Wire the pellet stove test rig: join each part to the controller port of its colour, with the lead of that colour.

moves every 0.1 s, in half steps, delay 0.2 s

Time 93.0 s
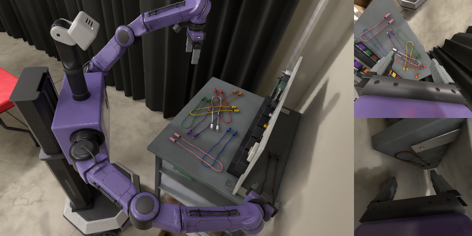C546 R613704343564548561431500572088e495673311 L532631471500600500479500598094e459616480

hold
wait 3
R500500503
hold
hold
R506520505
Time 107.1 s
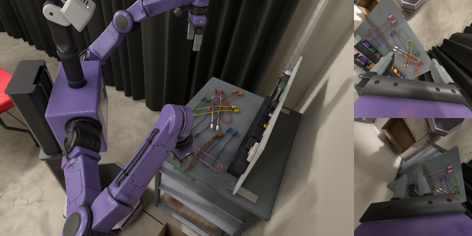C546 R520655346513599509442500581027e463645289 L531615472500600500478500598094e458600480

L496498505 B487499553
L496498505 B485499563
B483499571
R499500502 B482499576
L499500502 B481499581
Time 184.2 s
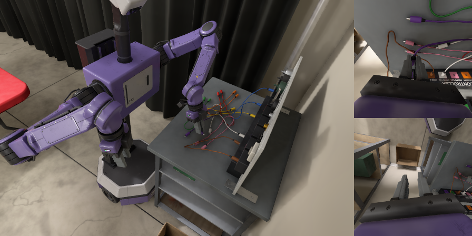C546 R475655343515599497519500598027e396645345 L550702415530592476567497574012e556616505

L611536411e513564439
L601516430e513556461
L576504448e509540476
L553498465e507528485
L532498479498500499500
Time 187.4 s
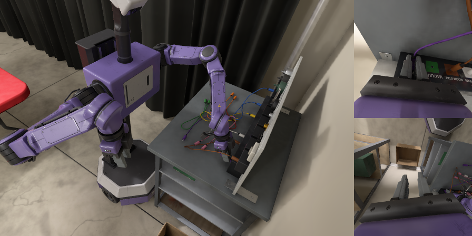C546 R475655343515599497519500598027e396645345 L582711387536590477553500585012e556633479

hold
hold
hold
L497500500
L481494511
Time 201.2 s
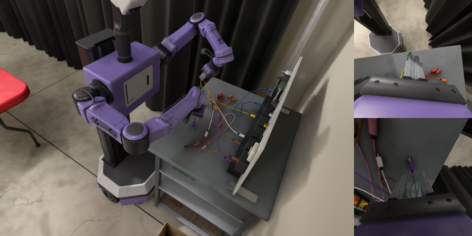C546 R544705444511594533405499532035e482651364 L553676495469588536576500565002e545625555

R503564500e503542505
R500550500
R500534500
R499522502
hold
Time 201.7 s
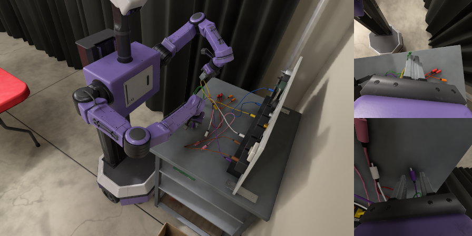C546 R545716444510594533405499532035e482658365 L553676495469588536576500565002e545625555

hold
hold
R500500500500500500465
hold
hold
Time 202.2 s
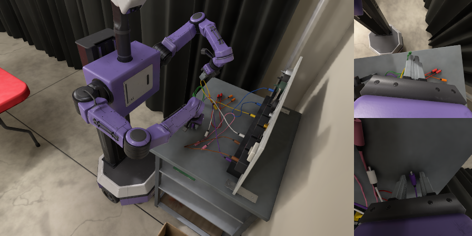C546 R545719444511594533405499532035e482659365 L553676495469588536576500565002e546625555

hold
hold
hold
R483486479500508500500
R468474457500516500500
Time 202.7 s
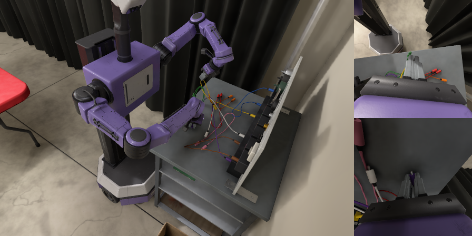C546 R545719444511594533405499532013e482659365 L553676495469588536576500565002e546625555

R448466431498524499500e438470433
R436464414500528500500e419472421
R432472408500528500500e411478425
R435478411500528500500e408480430
R448488431499522502500
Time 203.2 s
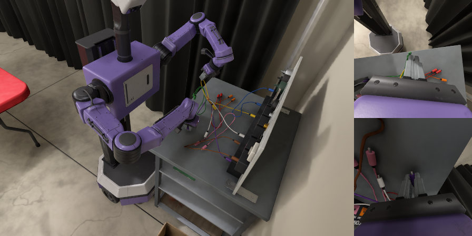C546 R536714433516594531411500545013e471655354 L553676495469588536576500565002e546625555

R461492449499516502500
R477496471
R488498483
hold
hold
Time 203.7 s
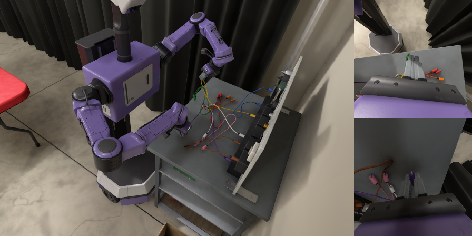C546 R529712423519594529416500554013e462653347 L553676495469588536576500565002e546625555

hold
hold
hold
hold
hold
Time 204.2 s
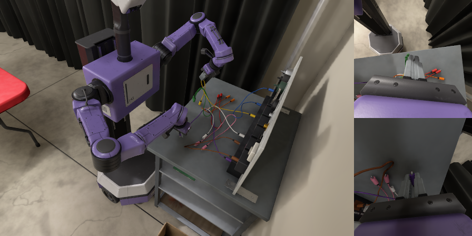C546 R529712422519594529416500554013e461652346 L553676495469588536576500565002e546625555

hold
hold
hold
hold
hold
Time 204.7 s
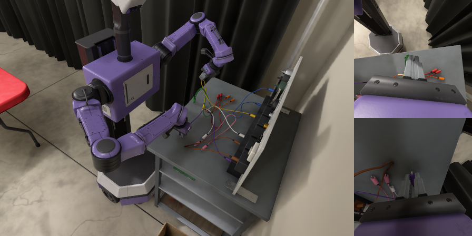C546 R529712422519594529416500554013e461652346 L553676495469588536576500565002e546625555

hold
hold
hold
hold
hold
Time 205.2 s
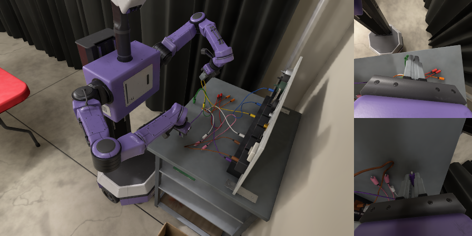C546 R529712422519594529416500554013e461652346 L553676495469588536576500565002e546625555

hold
hold
hold
hold
hold
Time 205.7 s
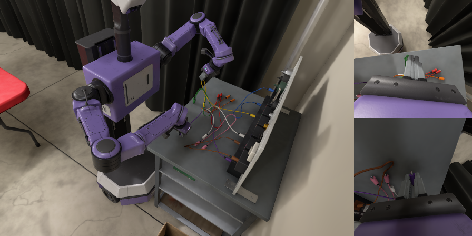C546 R529712422519594529416500554013e461652346 L553676495469588536576500565002e546625555

hold
hold
R499502502
R499518502
R498532503
R498538503
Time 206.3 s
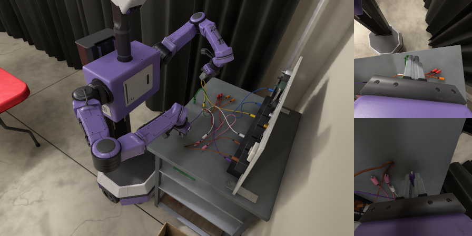C546 R529712422519594529416500554013e461652346 L553676495469588536576500565002e546625555

R498534503
R499524502
R499514502
hold
hold
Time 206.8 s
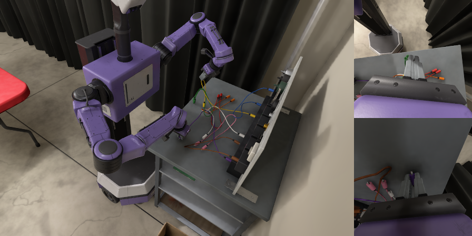C546 R529718423519594529416500554013e461655347 L553676495469588536576500565002e546625555

hold
hold
R500500500500500500515
hold
hold
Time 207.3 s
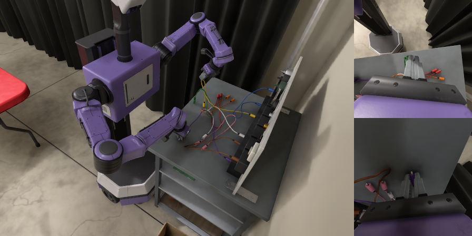C546 R529719423519594529416500554018e461655347 L553676495469588536576500565002e546625555

hold
R498488496500502500500e495498496
R497466488500504500500e486490492
R494442462499510502500
R489424430498518503500
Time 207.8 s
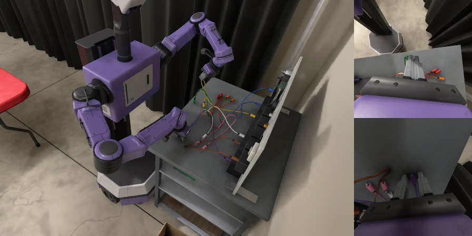C546 R529719423519594529416500554028e461655347 L553676495469588536576500565002e546625555

R483420395495524503500
R480424370495532503500e406460467
R478434353495536506500e400472469
R477444345495538506500e394480473
R477452339495540506500e401484480
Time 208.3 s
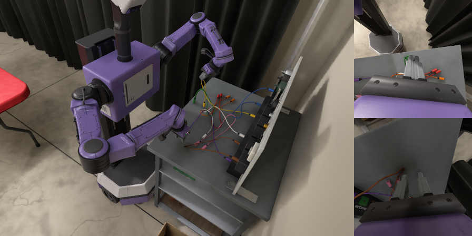C546 R526705407521595524424500565028e447648341 L553676495469588536576500565002e546625555

R478458335496540505500e404490486
R479464333496542505500e413496490
R477468332498542503500e418500494
R478472330498542503500e428502497
R480476331499544502500e442502500
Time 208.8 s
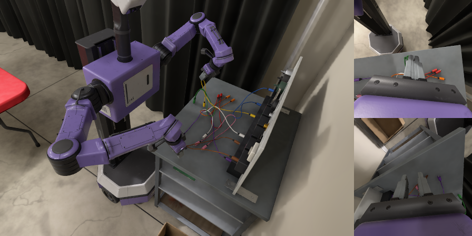C546 R522697380523596517442500581028e432646338 L553676495469588536576500565002e546625555

R482478336500542500500e456504501
R484482345500542497500
R487484365500536497500
R491490391500530497500
R494492424500520497500
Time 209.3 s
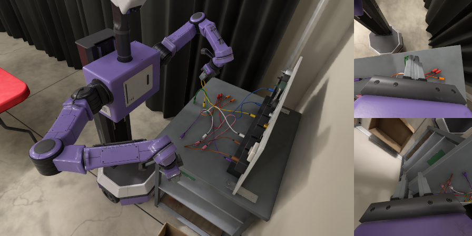C546 R519692348526596510466499594028e421646338 L553676495469588536576500565002e546625555

hold
R499498482498506499500
hold
hold
hold
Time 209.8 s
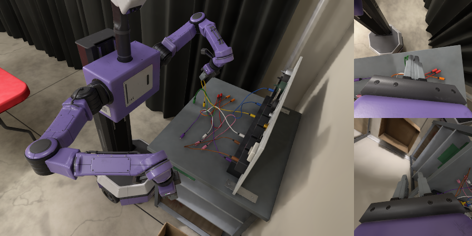C546 R517691334529596506479500598028e419646338 L553676495469588536576500565002e546625555

hold
hold
hold
hold
hold
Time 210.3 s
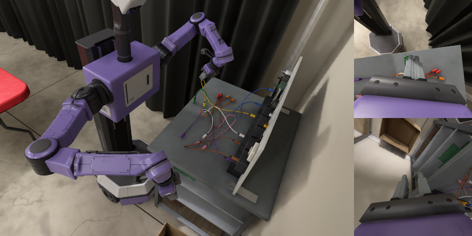C546 R518691334529596506480500598028e419646338 L553676495469588536576500565002e546625555

hold
hold
hold
hold
hold
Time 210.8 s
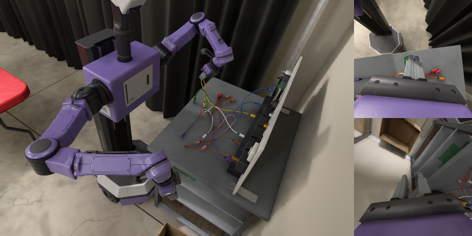C546 R518691334529596506480500598028e419646338 L553676495469588536576500565002e546625555

hold
hold
hold
hold
hold
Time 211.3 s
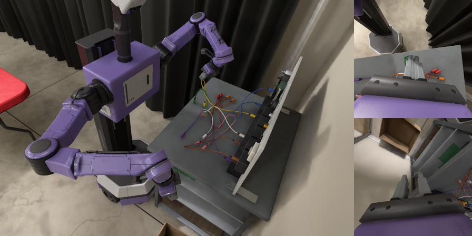C546 R518691334529596506480500598028e419646338 L553676495469588536576500565002e546625555

hold
hold
hold
hold
hold
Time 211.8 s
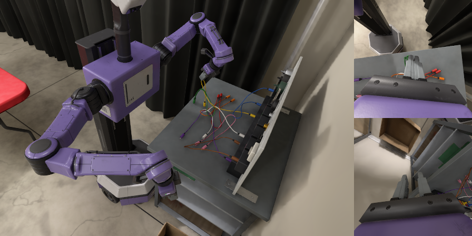C546 R518691334529596506480500598028e419646338 L553676495469588536576500565002e546625555

hold
hold
hold
hold
hold
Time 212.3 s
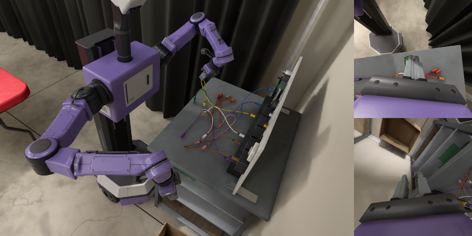C546 R518691334529596506480500598028e419646338 L553676495469588536576500565002e546625555

hold
hold
hold
hold
hold
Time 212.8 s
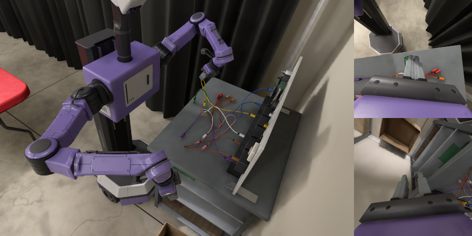C546 R518691334529596506480500598028e419646338 L553676495469588536576500565002e546625555

hold
hold
hold
hold
hold
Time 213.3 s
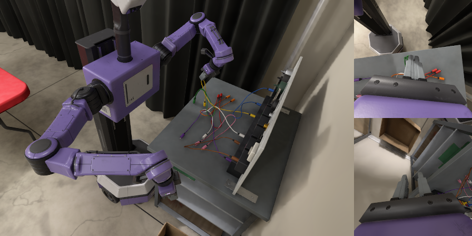C546 R518691334529596506480500598028e419646338 L553676495469588536576500565002e546625555

hold
L510510480500488500500
L517522460500476500500
L513540439500462500500
L500556429500456500500
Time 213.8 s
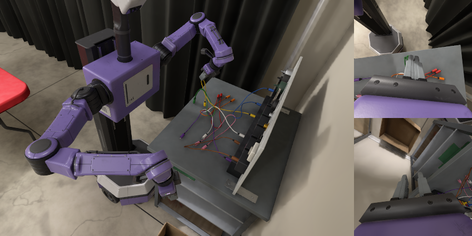C546 R518691334529596506480500598028e419646338 L553676494469588536575500566002e546625555

L484566426498452499500
L471570426497452498500
L463572430497454498500e527522475
L458572431495456496500e526524477
L455574434495458496500
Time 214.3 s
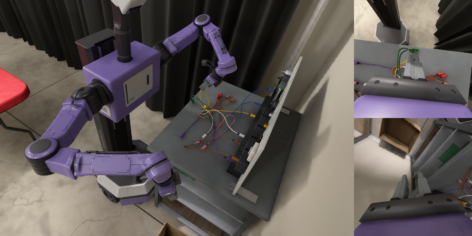C546 R518691334529596506480500598028e419646338 L553685482460588527555499583002e551625547

L452574434497460495500
L454574436497462495500
L453574437497464495500
L454576438495466493500
L455576441496468492500e521514460
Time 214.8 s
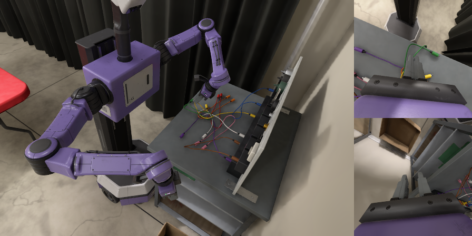C546 R518691334529596506480500598028e419646338 L545699470457589515531499595002e556628541

L455572447496472492500
L460564453498476493500
L469550465498482493500
L479536475498488496500
L487522484
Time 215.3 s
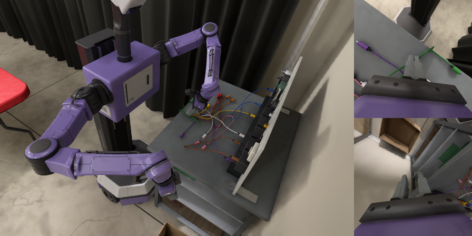C546 R518691334529596506480500598028e419646338 L537713459459591505512499599002e560629533

L492512491498496499500
hold
hold
L500502500
hold
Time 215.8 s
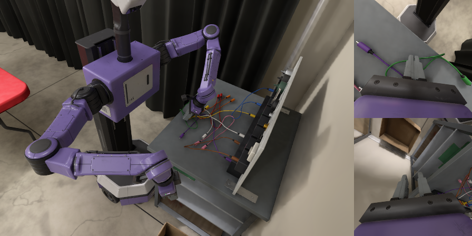C546 R518691334529596506480500598028e419646338 L534718455461592502506500600002e561630529

hold
hold
hold
hold
hold
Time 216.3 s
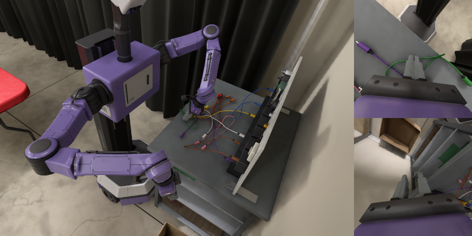C546 R518691334529596506480500598028e419646338 L534718455461592502506500600002e561630529

hold
hold
hold
L500500500500500500525
hold
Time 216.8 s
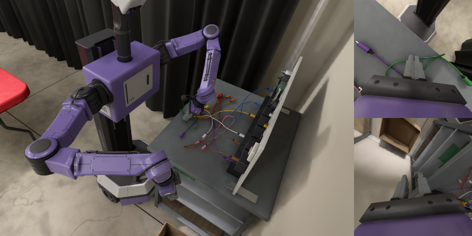C546 R518691334529596506480500598028e419646338 L534718455461592502506500600002e561630529

hold
hold
L500492500
L500468500500502500500
L500438497498510496500e487478513
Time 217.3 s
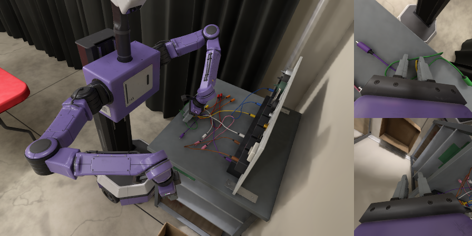C546 R518691334529596506480500598028e419646338 L534718455461592502506500600027e561630529

L502408491495532491500e484464508
L503400487490560484495e483460492
L506420479487592477500e492462465
L507450475485616473500e501474447
L507474472487628477500e506486434
